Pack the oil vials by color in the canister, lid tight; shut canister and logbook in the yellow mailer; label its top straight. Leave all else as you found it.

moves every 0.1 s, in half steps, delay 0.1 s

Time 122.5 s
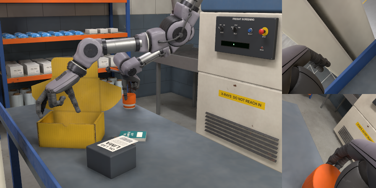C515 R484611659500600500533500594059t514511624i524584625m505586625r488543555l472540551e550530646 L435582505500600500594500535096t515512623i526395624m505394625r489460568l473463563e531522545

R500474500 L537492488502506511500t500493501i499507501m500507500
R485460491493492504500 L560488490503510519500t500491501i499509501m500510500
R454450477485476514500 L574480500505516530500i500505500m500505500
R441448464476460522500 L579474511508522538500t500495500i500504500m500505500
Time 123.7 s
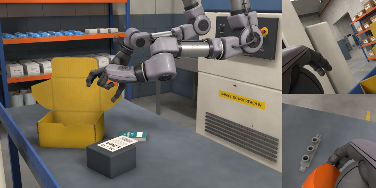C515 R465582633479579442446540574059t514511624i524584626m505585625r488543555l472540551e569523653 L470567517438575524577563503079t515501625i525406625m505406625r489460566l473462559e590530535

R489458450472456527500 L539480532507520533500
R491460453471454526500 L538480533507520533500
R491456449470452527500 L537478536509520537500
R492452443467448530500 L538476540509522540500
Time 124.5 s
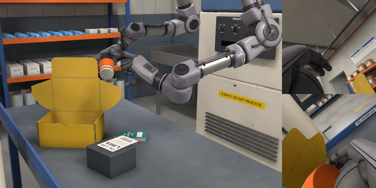C515 R464561607511541409402522498059t514510624i524584626m505585625r488543555l472540551e561521677 L487555535420530552531595493080t515501625i525406625m505406625r489460566l473462559e599525521

R505446433466442532500 L526474559508526545500
R509446432466444532500 L521476563506526543500
R517444430464442533500 L516476566508526542500
R528444429464444533500 L508476571507524541500
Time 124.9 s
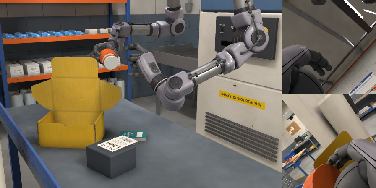C515 R466549593541524412410493456059t514510624i524584626m505585625r488543555l472540551e543524680 L493548548425501566498600496080t515501625i525406625m505406625r489460566l473462559e592529528

R537450436469450529500 L496480571505522534500
R542466454479466518500 L485488557504516521500
R534482476489482509500 L484494534502508511500
R520494490495492503500 L492498517
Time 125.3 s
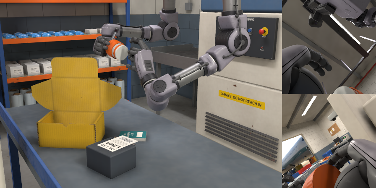C515 R475540581562518424430468436059t514510624i524584626m505585625r488543555l472540551e534529667 L492544562435483574477597502080t515501625i525406625m505406625r489460566l473462559e580532537

L496500505
R498500501
hold
L496502505501502502500t500498500i500504500m500503500
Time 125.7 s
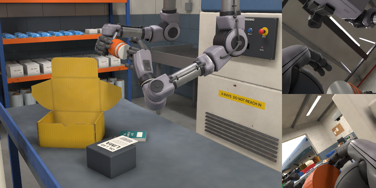C515 R477540581564518425432466435059t514510624i524584626m505585625r488543555l472540551e535530666 L491544563436482575476597502080t515501625i525406625m505406625r489460566l473462559e578532538

L485502514503506505500t500496500i499506500m500505500
L477500524506508506500t500496500i499506500m500505500
L473496529t500496500i499506500m500505500
L478494528t500496500i499506500m500505500
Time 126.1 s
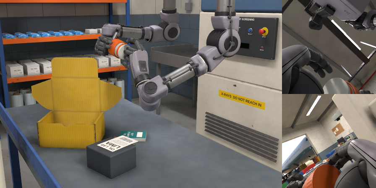C515 R476540581563518425432466435059t514510624i524584626m505585625r488543555l472540551e535530666 L488544567439478577473596506070t515497625i524413625m505411625r489460566l473462559e573532540

L484496520t500496500i499505500m500505500
L490498511t500496500i499505500m500505500
Lt500496500i499505500m500505500
Lt500496500i500505500m500505500
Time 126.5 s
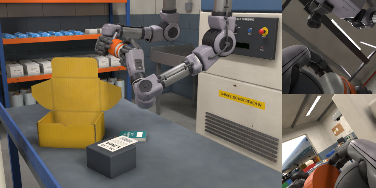C515 R477540581564518425432466435059t514510624i524584626m505585625r488543555l472540551e535530666 L485543570440478577473596506059t515492625i524419625m505417625r489460566l473462559e570532543

L500500500t500496500i500500501m500505500
Lt499500500m500501500
Lt500487499i499507499m500505499r500500499l500500499
Lt501473496i499514498m500512497r500500497l500500497
Lt503462491i498519496m500518495
Lm500518495r500500497l500500498
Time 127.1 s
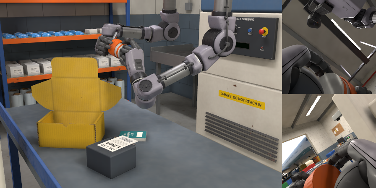C515 R477540581563518425432466435059t514510624i524584626m505586625r488543555l472540551e535530666 L485543570440478577473596506053t515489624i523422626m505420625r489460565l473462558e570532543

R500500500501500497500 Lt503462490i498521495m500521494r500500497l500500498
R500500500506500494500 Ll500500498
R500500500510502486500 Lr500500497l500500498
R500500500516506478500
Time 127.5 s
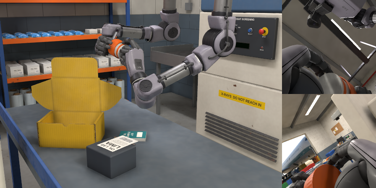C515 R477540581564518425431469434059t513511624i524584626m505586625r488543555l472540551e535530666 L485543570439478577473596506051t515488624i523422625m505421625r489460561l473462555e570532543

R501500502522508474500 Lr500499497l500499498
R501500502524508470500
R500500500522508472500
R500500500522508474500 Lt500462490r500499499l500499498
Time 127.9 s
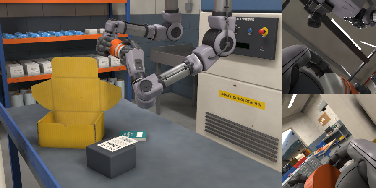C515 R477540581563517424424491435059t511511624i524584626m505586625r488543555l472540551e539530665 L485543571439478577473596506050t518488625i523423625m505422625r488459557l473461553e570532543

R500500500518506479500
R500500500510504486500t509539491m500479496l500501500
Lt498462490i499520496m500519494r500499499l500499500
hold
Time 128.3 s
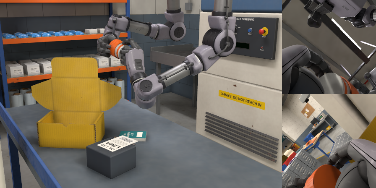C515 R477540581562517423422510439059t511511624i524584626m505586625r488543555l472540551e542530663 L485543570439479577474596506050t518488625i523423625m505422625r488458557l472461551e570532543

hold
R500500500510502489500
R500500500518504479500
R500500500520506475500t510539490 Lt497462490
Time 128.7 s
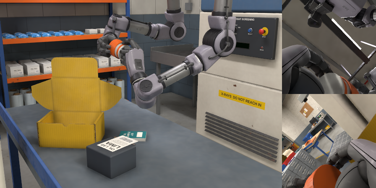C515 R477540581562517423422513439059t511511624i524584626m505586625r488543555l472540551e542530663 L485543571439479577474596506050t518488625i523423625m505422625r488457556l472460551e570532543

R501500502516506478500
R501500502510504486500t514539490i498481497 Lt493461489i499520496
hold
Lt492461490i499520496
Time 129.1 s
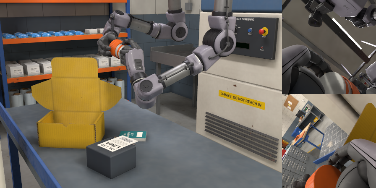C515 R477540581561516423422528444059t509511624i524583626m505586625r488543555l472540551e544530660 L485543570439479577475596507051t521488625i523422625m505423625r488457556l472460551e570532543

Rt515540490
R498500501504502495500 Lt492461490i499520496m500518495
R498500501508502490500
R498500501512504485500
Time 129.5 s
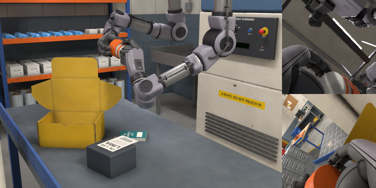C515 R477540581561517423422529444059t510510624i524583626m505586625r488543555l472540551e544530660 L485543570439478577475596507051t519488625i523422626m505423625r488457556l472460551e570532543

R499500498514506484500 Lt492461489i499521496
R499500498512504485500t516540490m499479495
hold
R498500501506504494500
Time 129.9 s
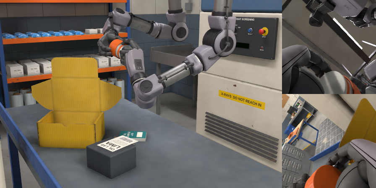C515 R477540581562517423424538447059t510510624i524583625m505586625r488543555l472540551e544530658 L485543570439478577475597508051t518489625i523422626m505423625r488457556l472460551e570532543

R498500501
hold
Lt493470493i499516497m500513496
R497500499500500500500t517541490i498482497m499480495 Lt497489499i500506499m500505499
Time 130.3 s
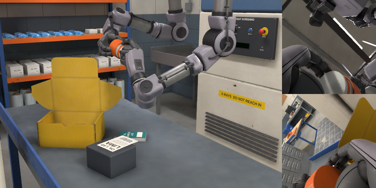C515 R477540581561517423424539448059t511510624i524582625m505585625r488543555l472540551e544530658 L485543570439478577475597508051t518489625i523421626m505423625r488457556l472460551e570532543

R497500499498500504500 L503500501t500499500i500499500m500499500
Rt511541490i498482497m499482496 L504502500t503501500
R498496497500502500500t504541490m499484497 Lm500499500
R499496498t498541490i498481497m499484497 L503502498t501500500i500501500m500499500
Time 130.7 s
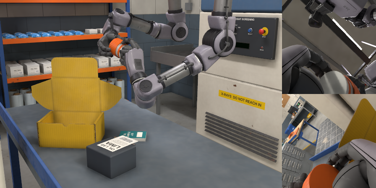C515 R477540581561517423424537447058t525509624i524583625m505582624r488543555l472540551e544530658 L485543570439478576473596507055t517491625i524419626m505421625r488457556l472460551e570532543

R498498501 L505502497t501502500i500498500m500498500
R496500505503498505500t498541490m499484497 L517506482t500505500i501494500m500494500r500501503l500501502
R493500512506496510500 L528510466499502498500t499506500i501490500m500490500r500502506l500501504
R491500515509496513500 L529506456495510489500t498507500i501490500m500489500r500503507l500501504
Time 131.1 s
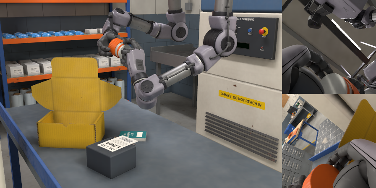C515 R476540581562519423423536447059t521510625i524583625m505584625r488543555l472540551e543530658 L487544569439478577473596506061t518493625i524416626m505418625r488458556l472460552e571532542

R491502520510494515500 L525500460495518477500t498507500i501491500m500490500r500501506l500501505
R491504520512492516500t500540490m500482496 L525510479491528463500t498508500i501491500m500491500r500500504
R489502519512494516500 L525526503489534453500t499506500m500493500l500501503
R489502519511494517500 L530536514489536445500i500498500l500501502
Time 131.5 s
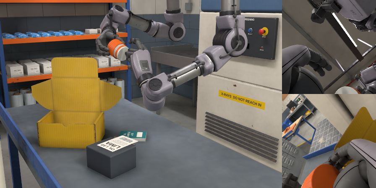C515 R474541585562531428422532446059t519510625i524583625m505584625r488543555l472540551e541530661 L493546561448492585490599503083t515502625i525403626m505405626r489460564l473461557e578532535

R490502521511494517500 L539542516488536441500r500500501
R491502520512494516500 L544546512488532441500
R489502519514494517500 L547550510488530437500
R490502518512492516500 L549550506487526435500
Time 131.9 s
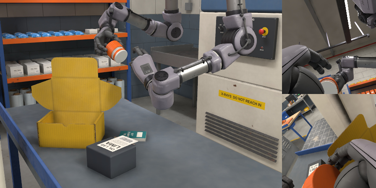C515 R472542590560545434420527446059t516510624i524583625m505585625r488543555l472540551e538530664 L502556565474517595532594492090t515505625i525401626m505401625r489460566l473462559e585531534

R490502518512492516500t502539491m500481496 L554552503485524431500
R490502518511494517500 L558554501485520431500
R490502518511494517500 L563556498482518428500
R490504521512494516500 L568556495480514425500
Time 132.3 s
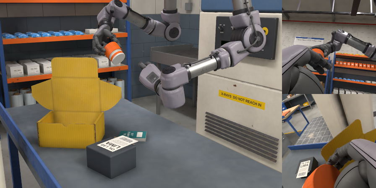C515 R470543594557558442420522444059t515510624i524583625m505585625r488543555l472540551e536530665 L515568566504533594570566474090t515505625i525401626m505400625r489460566l473462559e593529535

R490502518514494517500 L569556489478508421500
R490502518514494517500 L572556482475502421500
R490502518512494516500 L578556476471500418500
R491502520512494516500 L579554471470494420500
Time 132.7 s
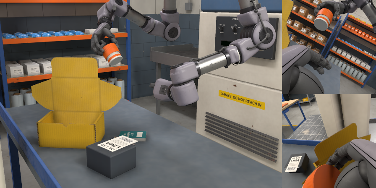C515 R467544599551570451420517442059t515510624i524583625m505585625r488543555l472540551e535530665 L531580563531537587592512462090t515505625i525401626m505400625r489460566l473462559e602526536

R491502520512494516500 L579552468465488420500
R492504517511492517500 L583550459459482422500
R490504518511492517500 L583548452454476425500
R490502518512494516500 L580542444450472430500
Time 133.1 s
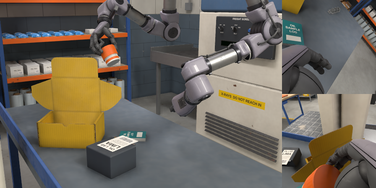C515 R465545603544580460422513439059t515510624i524583625m505585625r488543555l472540551e535530665 L549592555546535582582449476090t515505625i525401626m505400625r489460566l473462559e611522538

R491502520514494517500t502539491 L580538437445466433500
R492504517512494516500 L573530432443464444500
R493504519512494516500 L567522431439462453500
R490502518512494516500 L561514428437462462500
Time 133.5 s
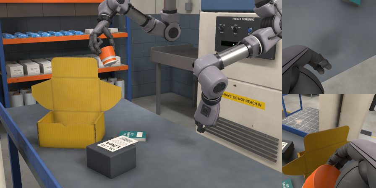C515 R463547608535589470423509437059t513510624i524583625m505585625r488543555l472540551e536530664 L566600541545544578548415521090t515505625i525401626m505400625r489460566l473462559e620517540

R491504520512494516500 L555508427437462469500
R490504518511494517500 L546500428437464479500
R491504520512494519500 L540494429436464486500
R491504520514494517500 L531486437438466497500
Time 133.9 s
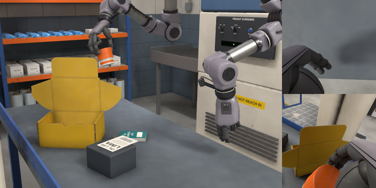C515 R460548612525594479425505434059t513510624i524583625m505585625r488543555l472540551e537530663 L578603525537568564516428568090t515505625i525401626m505400625r489460566l473462559e627512545

R492504517512494516500 L523482443441470505500
R492504517512494516500 L515478450443472511500
R493504519514494517500t505539491i499482498m500480495 L511476457443472515500
R491504520514494517500 L506476472447476522500
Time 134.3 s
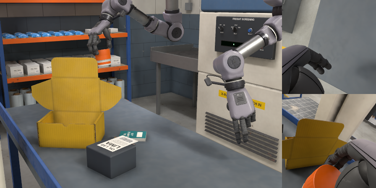C515 R458549617514598489428503431059t513510624i524583625m505585625r488543555l472540551e540530662 L582600510523591536497464593090t515505625i525401626m505400625r489460566l473462559e633506552

R493504519512494516500 L502484489452482526500
R494504516510494512500 L505502508463488524500
R495502510506496510500 L509518521479494518500
L505516518
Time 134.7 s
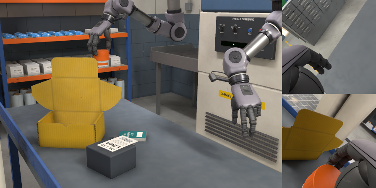C515 R456550621503600498431501428059t514510624i524583625m505585625r488543555l472540551e542530660 L583597506504600504486496599090t515505625i525401626m505400625r489460566l473462559e635500561

hold
hold
hold
hold
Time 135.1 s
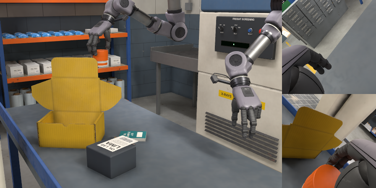C515 R456550622500600500431500427059t514510624i524583625m505585625r488543555l472540551e543530660 L583599508500600501485499599090t515505625i525401626m505400625r489460566l473462559e635500564

B504496498
B510488495
B517480491
B523472488
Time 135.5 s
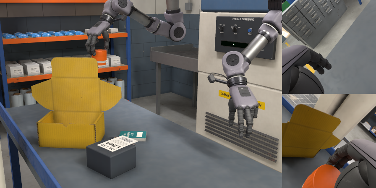C515 R453550624501600500430500428059t514510624i524583625m505585625r488543555l472540551e541530662 L579599509499600501486499599090t515505625i525401626m505400625r489460566l473462559e632499565

B529465485
B533460483
B537454480
B541450478
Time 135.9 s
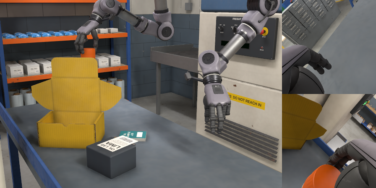C515 R437550640501600500427500431059t514510624i524583625m505585625r488543555l472540551e528530672 L558599519500600501491499600090t515505625i525401626m505400625r489460566l473462559e615499571

B542448477
L500500500 B542448478
B542448478
B540451479
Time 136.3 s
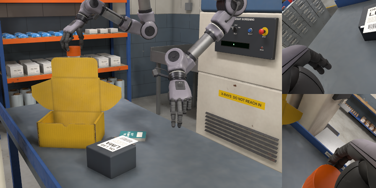C515 R415550664500600500423500437059t514510624i524583625m505585625r488543555l472540551e509530689 L527599535500600501498499600090t515505625i525401626m505400625r489460566l473462559e589499582

B537454480
B535458481
B530463484
B524470487
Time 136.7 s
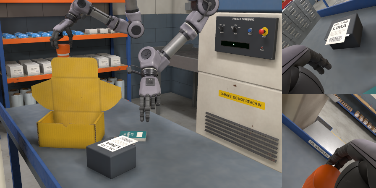C515 R397550685500600500419500441059t514510624i524583625m505585625r488543555l472540551e492530706 L502599550500600501503499600090t515505625i525401626m505400625r489460566l473462559e565499594

B518478491
B511487494
L502498496498500501500
hold
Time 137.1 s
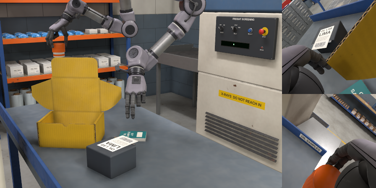C515 R390550695500600500418500443059t514510624i524583625m505585625r488543555l472540551e484530714 L491599557500600501506499600090t515505625i525401626m505400625r489460566l473462559e554499601

L503500498
hold
hold
hold
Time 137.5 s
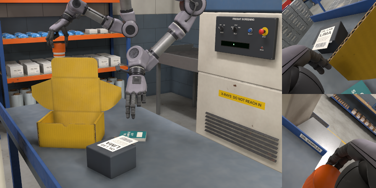C515 R391550694500600500418500443059t514510624i524583625m505585625r488543555l472540551e484530714 L492599556499600500506500600090t515505625i525401626m505400625r489460566l473462559e554499600

L504534502t500501500i500499500m500499500
L506568506
L506582506
L508574505
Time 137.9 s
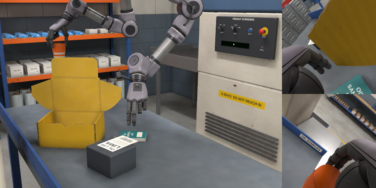C515 R391550694500600500418500443059t514510624i524583625m505585625r488543555l472540551e484530714 L493608557499600500506500600092t515506624i525400626m505400625r489460566l473462559e551503600

L504544502
hold
hold
hold
